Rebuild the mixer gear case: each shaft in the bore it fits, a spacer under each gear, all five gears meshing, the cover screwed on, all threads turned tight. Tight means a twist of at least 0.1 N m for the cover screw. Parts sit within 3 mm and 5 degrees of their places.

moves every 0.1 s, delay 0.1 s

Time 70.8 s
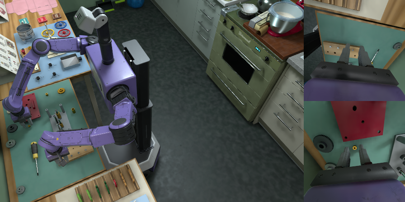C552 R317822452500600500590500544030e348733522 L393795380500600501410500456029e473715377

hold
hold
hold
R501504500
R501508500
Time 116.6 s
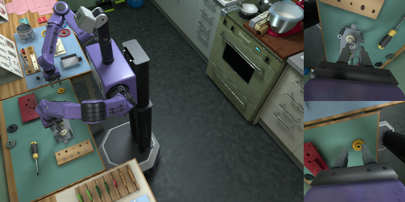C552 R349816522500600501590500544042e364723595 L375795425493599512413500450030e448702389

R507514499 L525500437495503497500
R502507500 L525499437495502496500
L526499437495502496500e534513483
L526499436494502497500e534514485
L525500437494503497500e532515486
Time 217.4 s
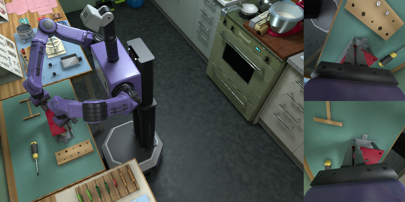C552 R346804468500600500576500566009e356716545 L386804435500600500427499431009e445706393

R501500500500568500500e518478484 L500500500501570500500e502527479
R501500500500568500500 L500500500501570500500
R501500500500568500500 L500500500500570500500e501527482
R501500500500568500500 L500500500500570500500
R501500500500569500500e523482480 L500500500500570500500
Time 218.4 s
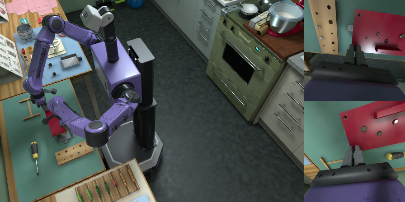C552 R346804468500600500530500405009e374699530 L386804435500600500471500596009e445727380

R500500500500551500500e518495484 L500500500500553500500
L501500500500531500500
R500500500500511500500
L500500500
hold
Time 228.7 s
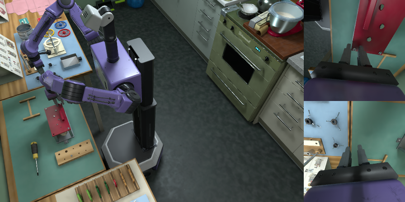C552 R327794531500600500565500424023e378701585 L365804477500600500411500455023e417710424

L503479492500497501500
L507475483500494500500
L513479466500488500500e525484475
L518486449500483500500e531485467
L523494438500479500500e536487461
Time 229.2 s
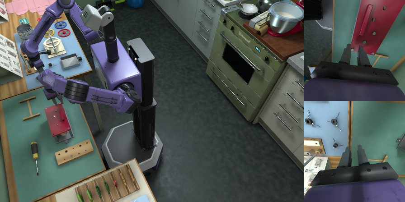C552 R327794531500600500565500424023e378701585 L367795470500600500415500448023e422705420

L525498432500477500500
L526500431500476499500
L526501432500476499500
L525503432500476499500e542498468
L525507432499477499500e541501470
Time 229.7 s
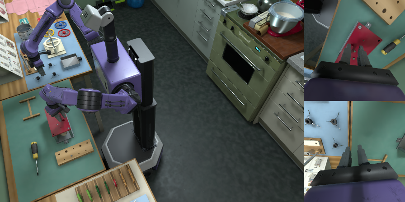C552 R327794531500600500565500424023e378701585 L377795443499600501436500423023e439700405

L525513433499477499500e537505472
L524520435499477499500e532507476
L523528438499476499500e525509479
R500500500 L522535441499476500500e519512481
L519540447499479500500
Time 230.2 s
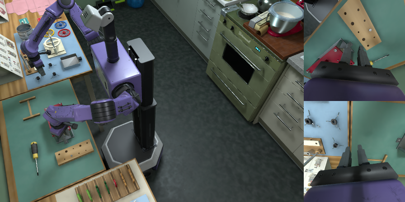C552 R327794531500600500565500424023e378701585 L387802416500600500465500406023e454702393

L516541455499482500500
L511535470499488500500
L507526483499493500500
L503515494
L501507498
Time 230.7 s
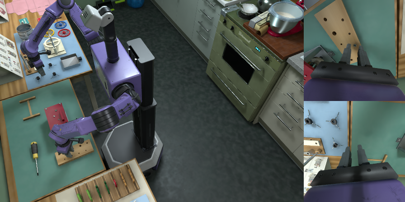C552 R327794531500600500565500424023e378701585 L392816401500600500485500401023e456707387

hold
hold
hold
L500503500
L500507500
L500510500
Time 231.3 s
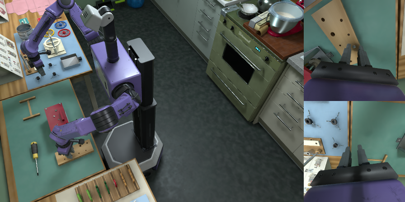C552 R327794531500600500565500424023e378701585 L393818401500600500486500401023e455708387

L500511500
L500508500
hold
hold
hold
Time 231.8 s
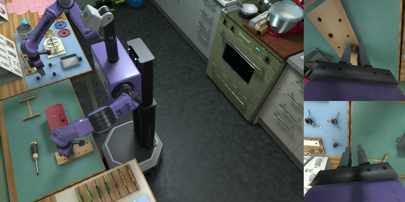C552 R327794531500600500565500424023e378701585 L392821401500600500486500401023e453709387

L500500500500500500477
hold
hold
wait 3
L500493500e506500498
R500500500500497500500 L500484501
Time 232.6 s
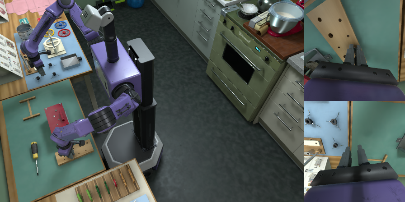C552 R327794531500600500565500424023e378701585 L392821401500600500486499401009e453709387

R500500500500478500500e496512512 L496472505500498500500
R500499500500455500500 L489463511500497500500
R500500501500438500500 L477460522500493499500
R499500501500431500500e490531525 L466461532500491499500
R499501501500430500500 L459465540501488499500
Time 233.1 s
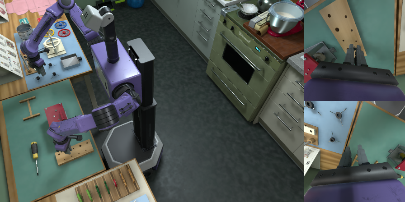C552 R327794531500600500589500455023e376706590 L389810404499600499489499401009e455705390

R499501500500429500500 L456469543501488500500e467488530
R500500500500429500500 L456476542501488501500e465493530
R501500500500429500500 L459484539500489501500e466497528
R501500500500430500500 L470495530500492501500
R500500500500430500500 L481503519500495501500
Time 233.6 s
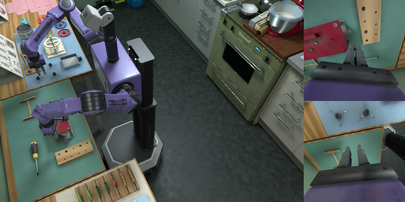C552 R327794531500600500585500553023e373719598 L372798420501600500506499400009e442700403

R500500500500430500500 L491506509
R501499498500432500497e495520506 L497504502501499500500
R506500492500449500500
R512501483500467500500
R522502469500478500500
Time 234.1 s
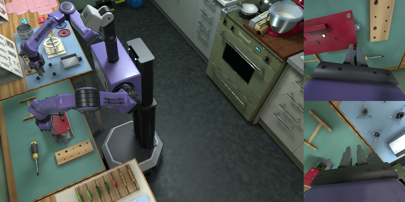C552 R328794530500600500504500600020e371727601 L367799425500600500510500401009e436701406

R531502456499480500500
R539503446499478500500
R542503442499477500500
R543504441500476500500e482480454
R542504441500475499500e482484450
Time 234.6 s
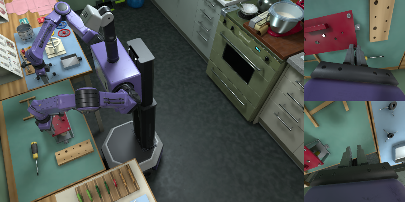C552 R340795513500600500472500596020e365720590 L367799425500600500511500401009e436701406

R542504441499475499500e483488447
R542504441499476499500e486490445
R541505443499477500500
R539506447499478500500
R530507460499483500500
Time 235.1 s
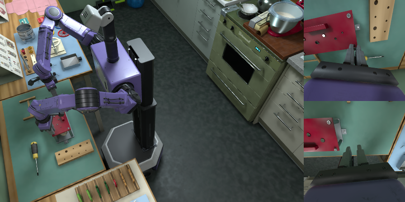C552 R357797489500600501440499580020e359714567 L367799425500600500510500401009e436701406

R520507473499489499500
R510505487
hold
R500501499499500500500
hold
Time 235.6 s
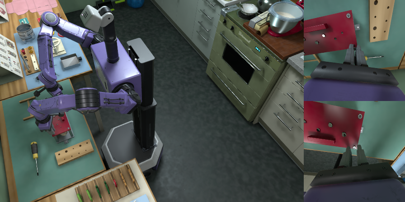C552 R365799477500600501428500569020e357714555 L367799425500600500510500401009e436701406

hold
hold
L500501500
L500503500
L500506500
L501508500
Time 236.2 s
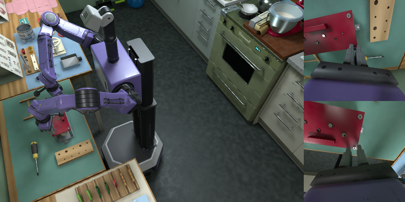C552 R365800477500600500428500569020e357714555 L367799425500600500510500401009e436701406

L501509500
L500508500
L500507500
L499505500
L500503500
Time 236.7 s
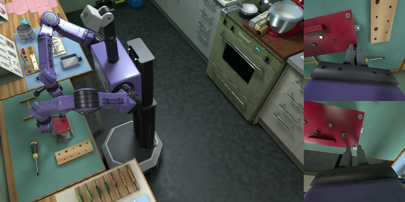C552 R365800477500600500428500569020e357714555 L367803425501600500510500401009e435702406

hold
hold
hold
R500501500
R500503500
R500507500
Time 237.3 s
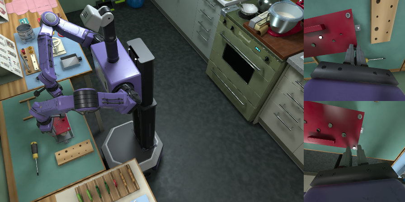C552 R365800477500600500428500569020e357714555 L367803425500600500510500401009e435702406

R501509500
R501509500
R501506500
R500504500
hold
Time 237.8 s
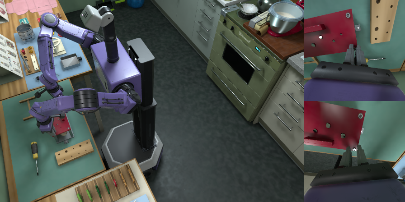C552 R365803477500600500428500569020e357715554 L367803425500600500510500401009e435702406

hold
R500499499
hold
hold
R500500500500500500480
hold
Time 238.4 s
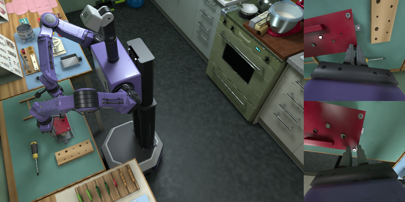C552 R365803477500600500428500569020e357715554 L367803425500600500510500401009e435702406

hold
hold
R500500500500512500500 L500501500500510500500
R500500500500534500500e506489495 L500501500500530500500
R500500500500554500500 L500501500500548500500
R500500500500565500500 L500501500500559500500e503519475
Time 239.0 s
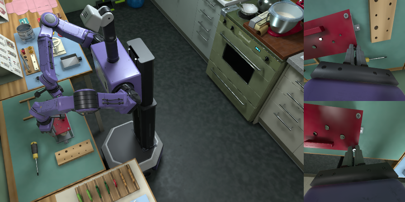C552 R365803477500600500437500578010e357714553 L367803425500600500500500400009e435703405

R500500500500569500500 L500501500500562500500
R500500500500570500500 L500501500500563500500
R500500500501570500500 L500501500500562500500e504523477
R500500500501570500500 L500501500500562500500
R500500500501570500500e527476481 L500501500500563500500
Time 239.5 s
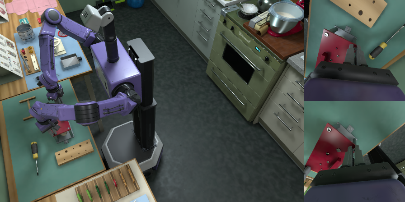C552 R365803477500600499529500596010e366703548 L367803425500600500424500436009e436711395

R500500500500570500500 L500501500501563500500
R500500500500570500500 L500501500501563500500
R501500500501570500500 L500500500501563500500e503523484
R501500500501570500500 L500500500500563500500
R501500500501570500500 L500500500500563500500
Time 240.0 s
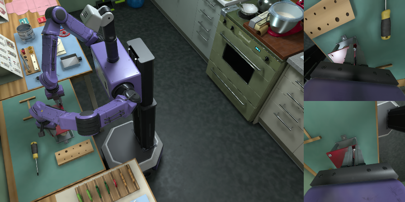C552 R365803477500600499597500525010e378693540 L367803425500600500402500520009e437720388

R501500500500570500500 L500500500500562501500e502521489
R501500500500570500500 L500500500501562500500
R501500500500569500500 L500500500501562500500
R501500500500569500500e529496478 L500500500500562500500e501521492
R501500500500569500500e519498486 L500500500500562501500
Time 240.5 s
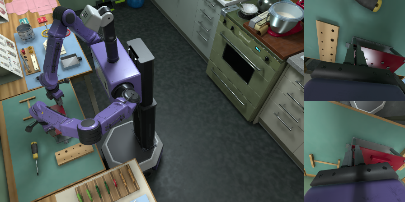C552 R365803477500600500572500431010e392688530 L367803425501600500455500590009e437728384

R501500500500570500500e509500492 L500500500500562501500
R501500500500570500500e502500498 L500500500501563500500
R501500500500570500500e500501499 L500500500500562500500
R501500500500570500500e500501499 L500500500500562500500
R501500500500570500500e500501499 L500500500500562500500
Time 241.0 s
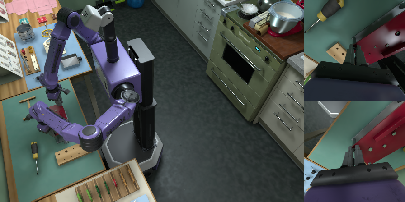C552 R365803477500600500479500402010e397688526 L367803425500600500543500590009e437737381

R501500500500558500500e499500499 L500500500501552500500
R501500500500536500500 L500500500500533500500
hold
hold
hold
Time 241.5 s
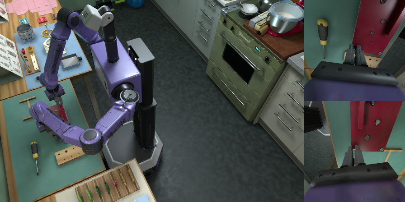C552 R365803477499600500420500440009e398688525 L367803425500600500589500546009e437742380

hold
R501500500500499499510 L500500500500500500510
R501500500500499499508 L500500500500500500508
R500500500
R499500500500500500500
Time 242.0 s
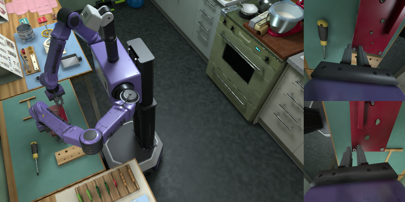C552 R365803477500600500420500440018e397688526 L367803425500600500589500546017e437742380

R500500500500488500500 L500499500500488500500
R500500500500468500500 L500499500500467500500
R500500500500448500500 L500499500500447500500e501487502
R500500500500437500500 L500500500500436500500
R500500500500434500500 L500500501500432500500
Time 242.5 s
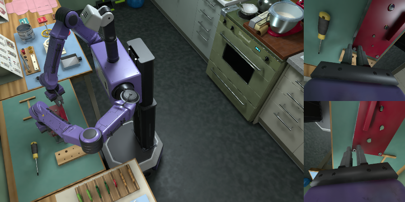C552 R365803477500600500440500420018e394688528 L367803425500600500572500570017e437739380

R500500500500433500500e467509524 L500500501500431500500e500481505
R500500500500433500500 L500500500500431500500
R500500500500433500500 L500500500500432500500
R499500500500434500500 L500500500500432500500e500481507
R500500500500434500500 L500500500500432500500
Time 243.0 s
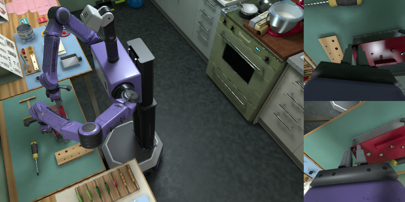C552 R365803477500600500532500405018e381692537 L367803425500600500481500598017e437731383

R500500500500434500500e468521523 L500500500500432500500
R500500500500433500500 L500499500500431500500e499479510
R500500500500433500500 L500499500499431500500
R499500500500433500500 L500499500500431500500
R500500500500434500500 L500500500500432500500e498478514
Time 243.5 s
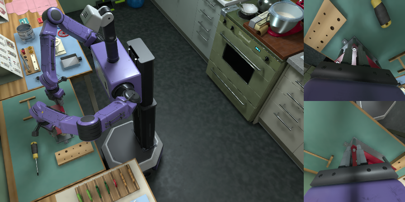C552 R365803477500600500596500473018e368701546 L367803425500600500407500538017e437723387

R500500500500434500500 L501500500500432500500
R500500500500434500500e478528515 L501500500500432500500
R500500500500433500500 L500499500500432500500
R500500501500433500500 L500499500500432500500e497478520
R500500500500433500500 L500499500500432500500
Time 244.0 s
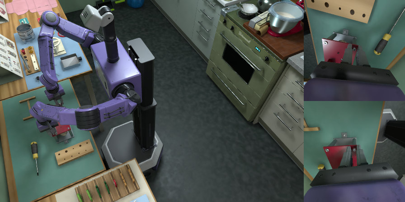C552 R365803477500600500577500564018e359711552 L367803425500600500418500443017e436713393

R500500500500433500500e486526510 L500500500500432500500
R500500500500433500500 L500500500500432500500
R500500500500433500500 L500500500500432500500
R500500501500433500500e489525507 L500499500500431500500e496481529
R500500500500434500500 L500499500500431500500
